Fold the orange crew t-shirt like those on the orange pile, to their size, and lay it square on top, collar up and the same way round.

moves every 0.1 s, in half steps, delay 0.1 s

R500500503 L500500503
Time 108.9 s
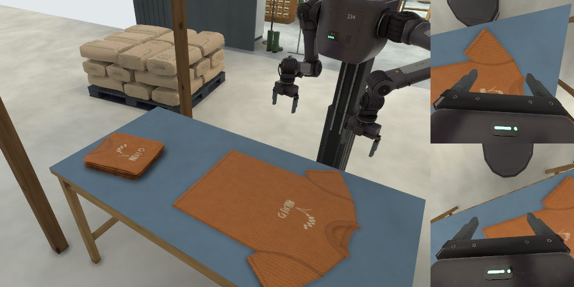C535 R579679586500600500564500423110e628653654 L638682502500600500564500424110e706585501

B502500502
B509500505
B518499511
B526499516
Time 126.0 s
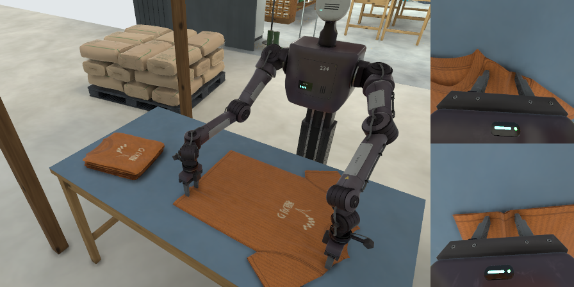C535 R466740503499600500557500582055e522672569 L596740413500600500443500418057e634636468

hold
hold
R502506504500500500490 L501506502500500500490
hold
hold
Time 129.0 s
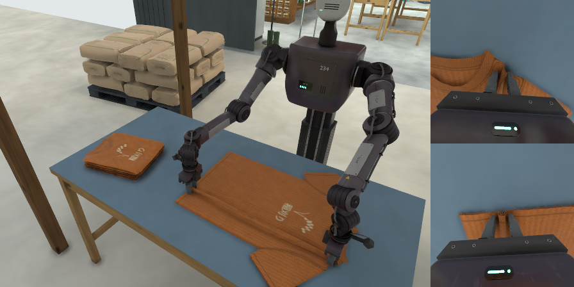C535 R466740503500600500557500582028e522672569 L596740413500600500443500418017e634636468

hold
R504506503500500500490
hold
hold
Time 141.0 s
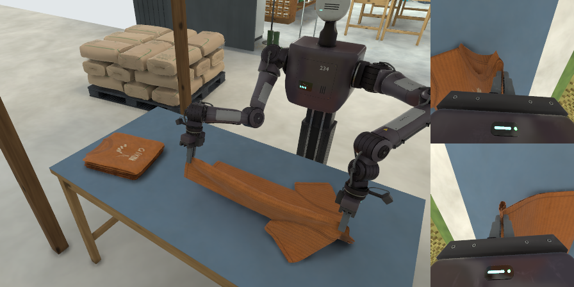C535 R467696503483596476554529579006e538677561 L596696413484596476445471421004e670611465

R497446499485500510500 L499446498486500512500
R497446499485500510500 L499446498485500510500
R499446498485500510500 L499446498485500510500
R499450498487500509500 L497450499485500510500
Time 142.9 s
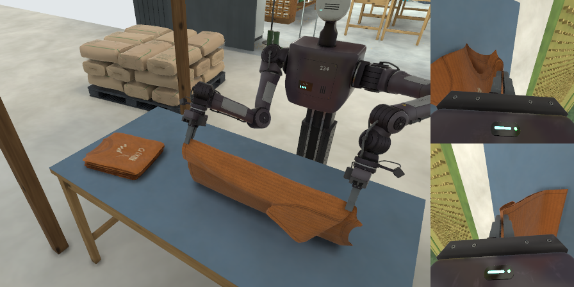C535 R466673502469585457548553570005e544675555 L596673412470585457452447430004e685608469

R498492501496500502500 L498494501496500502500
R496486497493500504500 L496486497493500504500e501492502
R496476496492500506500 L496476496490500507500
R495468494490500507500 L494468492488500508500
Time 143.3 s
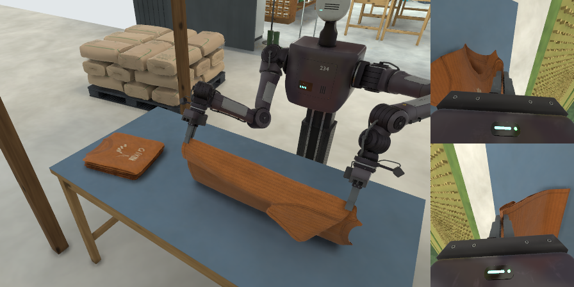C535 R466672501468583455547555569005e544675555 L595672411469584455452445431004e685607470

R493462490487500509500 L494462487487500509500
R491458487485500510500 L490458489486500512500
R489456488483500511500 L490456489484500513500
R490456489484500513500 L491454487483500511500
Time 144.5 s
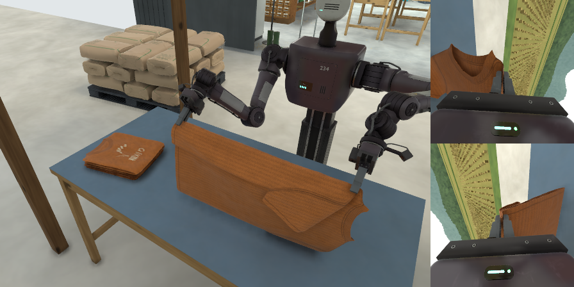C535 R460646492453556432532583546005e537674558 L589646402452556432468417454004e694608474

R500490500
L501498502498500501500
R499498503
R499500503
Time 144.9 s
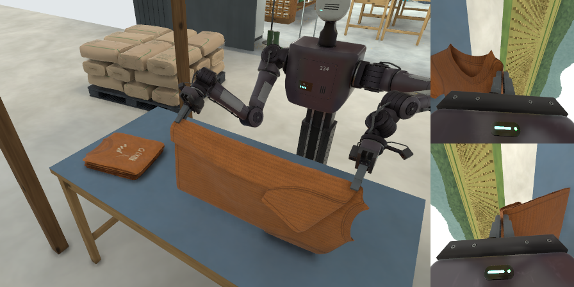C535 R459643491451553430530585544005e536675559 L588643401451553430470415457004e694607474

hold
R500494504 L499492503
R502484504e497482499 L501482502e497482499
R501470502e497470504 L502470504e497466499
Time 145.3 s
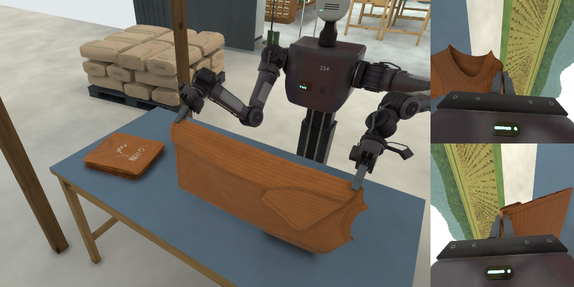C535 R459643492451553431530585544005e536674559 L588643401451553430470415457004e694607474

R502460504e496460502 L502460504e497460499
R500452504e497454495 L502452504e497460499
R499452503e497454495 L501452502e497460499
R501458502e497460499 L501458502e497460499
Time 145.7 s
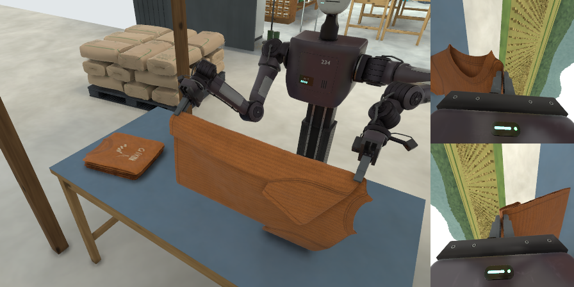C535 R459634491452553430530585544005e536666558 L588634401451553430470415457004e694599474

R502464504e499464503 L501462502e497464499
R502462504e499464503 L500462504e497464499
R502464504e497464504 L502462504e499462498
R502466504e496464506 L501464502e499464498
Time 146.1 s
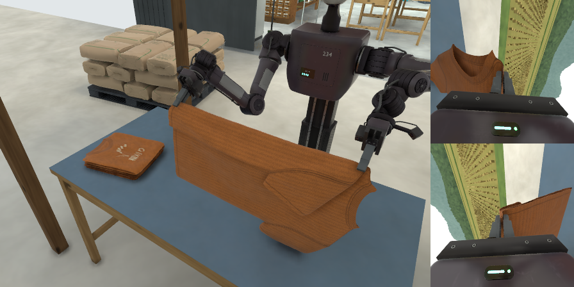C535 R459625491452553430530585544005e536657557 L588625401451553431470415456004e694591474

R500462504e497460504 L501460502e497462499
R499458503e498460501 L502458504e497460499
R501460502e498462501 L502462504e497462499
R502464504e497464504 L501464502e497464499
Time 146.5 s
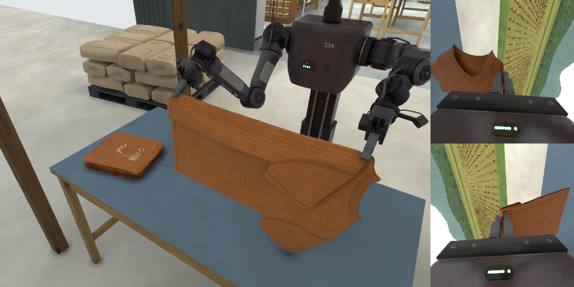C535 R459617491452553430530585544005e536648557 L588617401451553430470415457004e694582474

R500464504e497462504 L501462502e497462499
R500462504e496462504 L500462504e497462499
R502462504e497462504 L500462504e497462499
R502468504e497466508 L502468504e499464498
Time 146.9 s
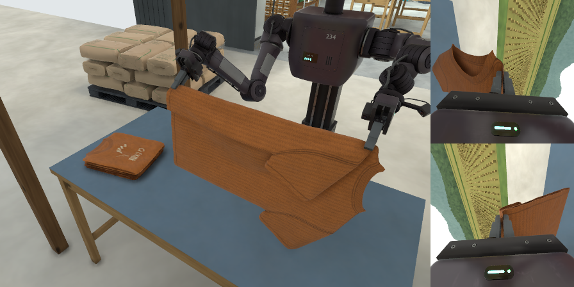C535 R459608491452553430530585544005e536640557 L588609401451553430470415457004e694574474

R502480504e496476515 L501478502e499470498
R499492503e497490513
R499498503e497498504
Re497500499
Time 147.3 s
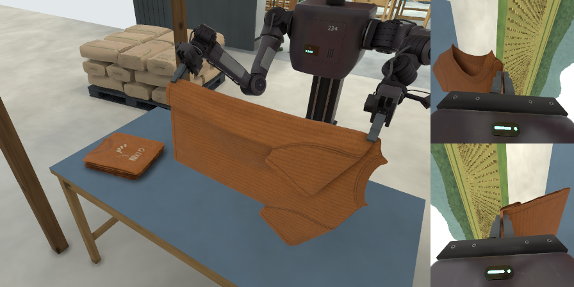C535 R459604491452553430530585544005e536635559 L588604401451553430470415457004e694567474

hold
L502496504
hold
hold
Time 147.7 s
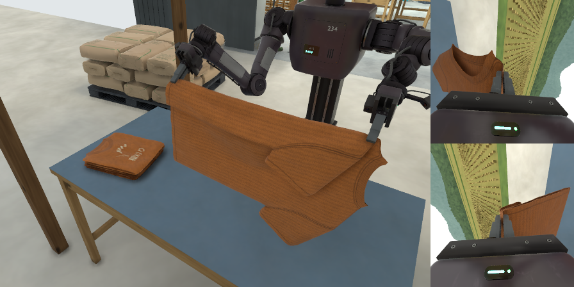C535 R459604491451553430530585544005e536635559 L588604401451553430470415457004e694568474

hold
hold
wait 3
R501510506 L502508504
R501522506 L504520504
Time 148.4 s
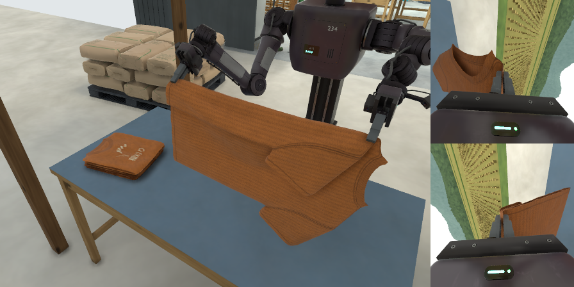C535 R459604491451553430530585544005e536635559 L588604401451553430470415457004e694568474

R503532510 L506532508
R505542513 L510542511
R507550519 L514550515
R509552522 L517550521
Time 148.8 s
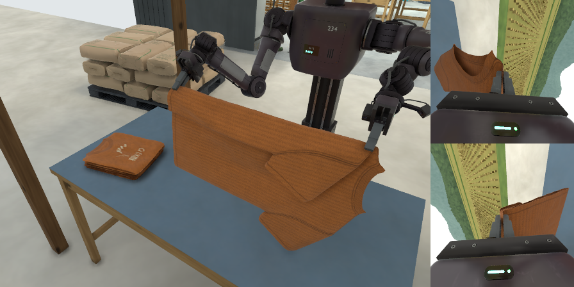C535 R460612493451553431530585544005e537640565 L590612403451553431470415456004e695570475

R514550529499500498500 L520548526
R520548535 L523548533
R525546541 L526546538502500499500
R529544544 L530542541
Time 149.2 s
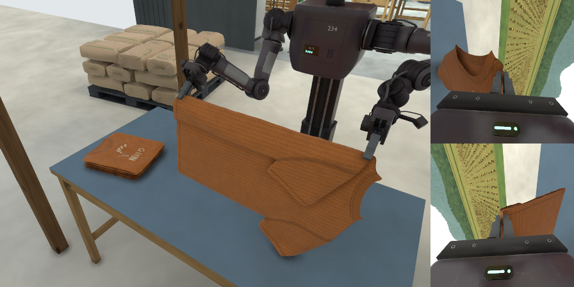C535 R463624499452553430531585544005e542646574 L594624409452553431470415456004e700575477

R529542544502500499500 L531542543
R529542544 L529542544502500499500
R526544543504500498500 L528544542
R525546541504500498500 L529544539503498496500
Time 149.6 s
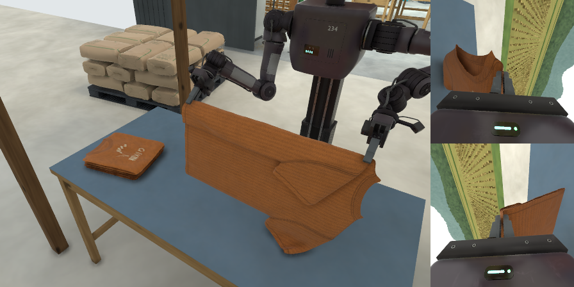C535 R470633509452554431531584545005e552651582 L601633418452555432469416455004e707578483

R525546541504500498500e544510529 L527546540
R527544540504500496500e545506527 L527544540504500498500
R527544540e539504534 L529544539504500498500
R527544540504500498500e540506540 L527544540504500498500
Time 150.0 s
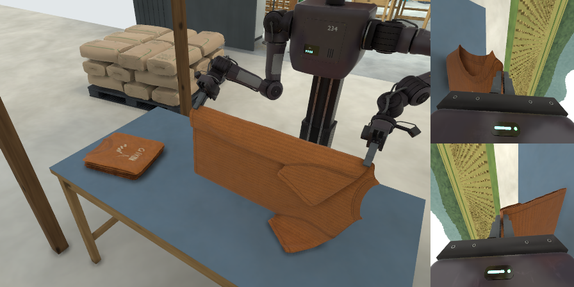C535 R475643517454557433533582547005e562654589 L607643426453558433468418452004e712581488

R527546540504500498500e543502541 L528544542503500496500
R525544541504500498500 L527542540503500496500
R526544543504500498500 L527544540504500498500
R526544543504500498500e534494554 L527544540504500498500
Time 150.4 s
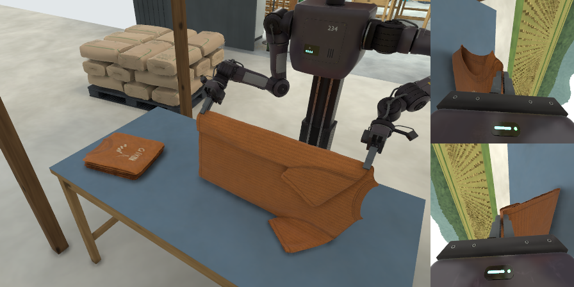C535 R481654526455560434534580549005e571654599 L613653435455561434466420450004e716582492

R527546540503500496500e529492566 L528544542504500498500
R527544540503500496500e533488557 L528544542504500498500
R525544541504500498500 L527544540503500496500
R527544540504500498500 L527544540503500496500
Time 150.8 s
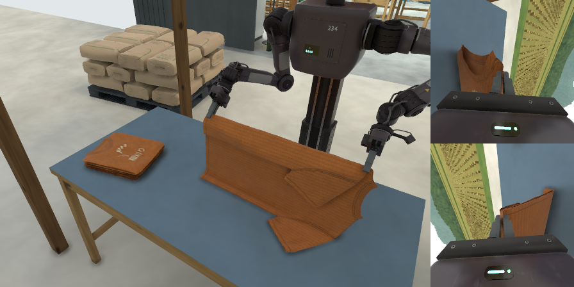C535 R487663534456563436536578552005e579653612 L619663444456563436464423448004e718583496

R527544540504500498500e534478554 L528544542504500498500
R528544542504500498500e530476559 L528544542504500498500
R528546542505500497500e534476541 L525544541504500498500e494498492
R527546540e531472543 L525544541503500496500
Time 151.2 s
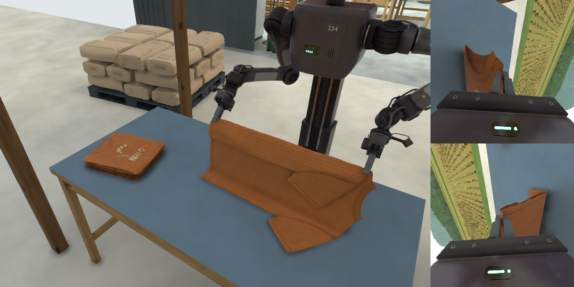C535 R494674543457566438537576554005e588648623 L625673452457566438463425446004e719583497

R526546538503502496500e522470552 L528548542504500496500
R527544540504500496500 L529544539504500498500
R526544543505500497500 L528544542504500498500
R525546541504500498500 L528544542504500496500
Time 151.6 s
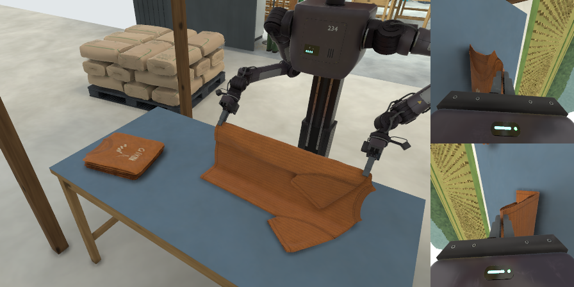C535 R500683552459569440539573557005e594642632 L631683461458568440461427444004e717584494

R526546538504500498500 L527546540504500496500
R527544540505500497500e512470537 L527546540505500497500
R527546540504500496500e506470539 L527544540505500497500e493524495
R527546540504500496500 L525544541504500496500e492528497
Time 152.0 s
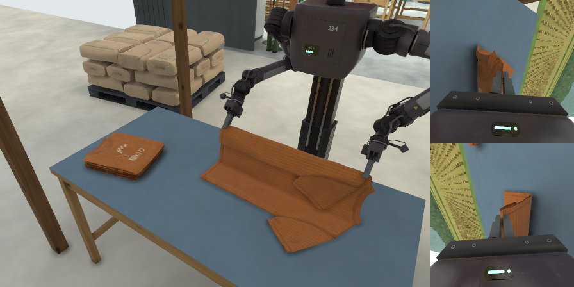C535 R506693560460572442540570559005e599636638 L637693470460572443459430441004e714588491

R527544540 L529548544504498496500
R527544540504502498500 L529546539504498498500
R527546540505500497500 L529544539504500496500
R526546538505500497500 L525544541504500496500
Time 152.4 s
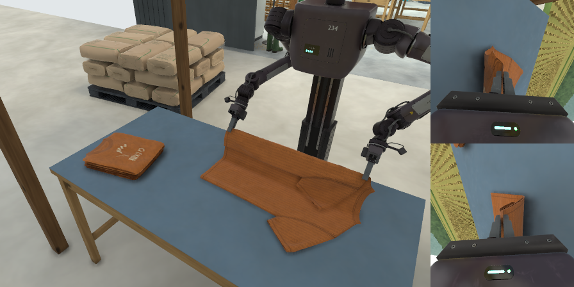C535 R512703569462574445542567561005e603631641 L643703479462574445458433439004e712594490

R525546541504500496500 L525544541505500497500e493532504
R527544540504500496500 L527544540505500497500
R527544540504500498500 L527544540504500496500
R526546538504500498500 L527544540504500496500
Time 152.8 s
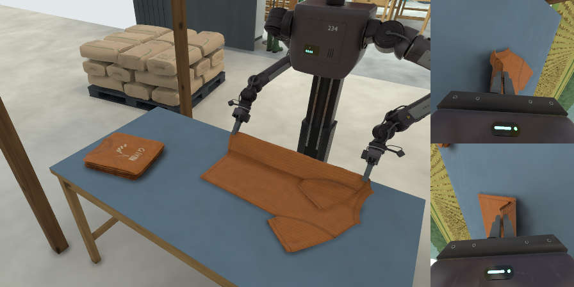C535 R518713578464577447544564563005e605628643 L649713487464577448456436436004e710602490

R527546540505500497500 L527546540504500496500e493534513
R525544541505500497500 L527544540505500497500e495534516
R522540536504500496500 L525540537e493532513
R520536530 L520534530503500496500
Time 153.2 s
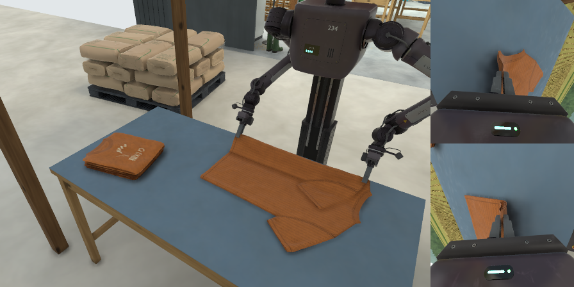C535 R524723587466579450545561565005e606626644 L655723496465579450455439434004e708609492

R516526523502500499500 L514526524503500496500
R511518517502500499500 L510518515
R504510509 L506510508502500499500
hold
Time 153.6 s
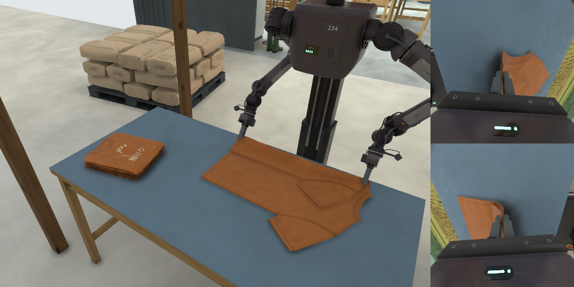C535 R527728591467580451546559566005e606625644 L658728500466581451454441434004e707614494

hold
hold
hold
hold
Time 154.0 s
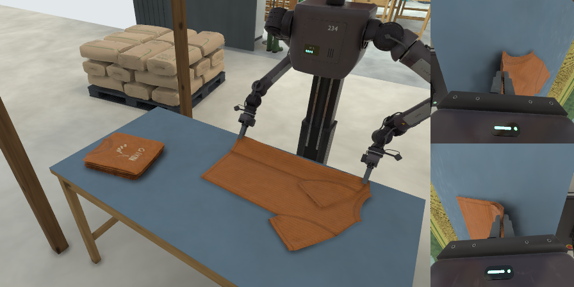C535 R527728591467580451546559566005e606625644 L658728501466581452454441434004e707614494

R499502498 L497500499
hold
L499502498
L500502500
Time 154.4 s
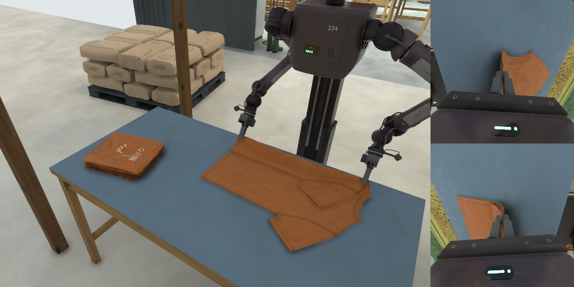C535 R527728591467580451546559566005e606626644 L658728500466581452454441434004e707614494

hold
hold
hold
hold
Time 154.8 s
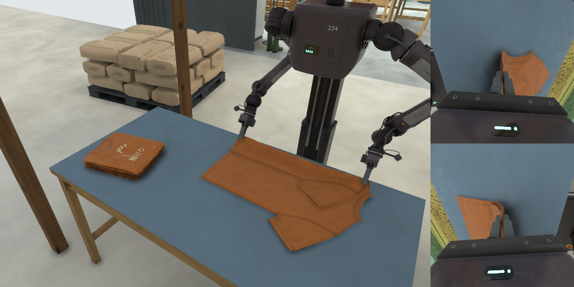C535 R527728591467580451546559566005e606626644 L658728500466581451454441434004e707614494

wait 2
R502504504 L502504504
R504508507 L504506507
R505510511 L506508513
R508512512498500501500e504500496 L510512515498500501500
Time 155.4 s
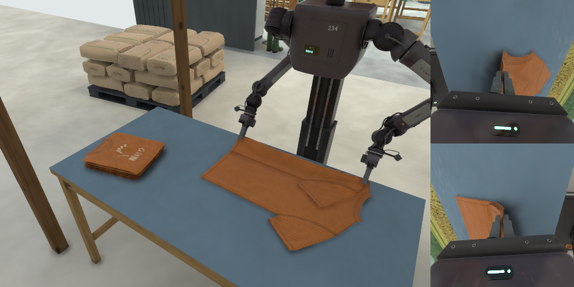C535 R528729592467581451546559566005e606626644 L658729501466581452454441434004e706615495

R510516515 L512516519
R513518518498500501500 L513518521498500501500
R513518518 L513518521498500501500
R513518518498500501500 L513516521498500501500
